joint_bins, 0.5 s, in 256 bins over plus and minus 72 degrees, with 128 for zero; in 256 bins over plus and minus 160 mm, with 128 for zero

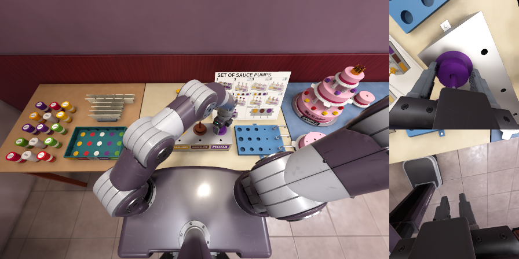R joints 71 -13 33 125 0 36 -71, 139 -414 317, 0 0 -100, 0 -100 0, 21. L joints -43 52 25 64 0 39 -91, 415 -142 132, -1 0 -100, -73 68 1, 64. Torso joints 844. Base. Head 0 62. Camera 6 -2 881, 47 0 -88, 0 -100 0

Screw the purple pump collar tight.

128 128 128 128 128 128 128 56 128 127 128 129 128 127 229 174 128 128 128 128 128 128
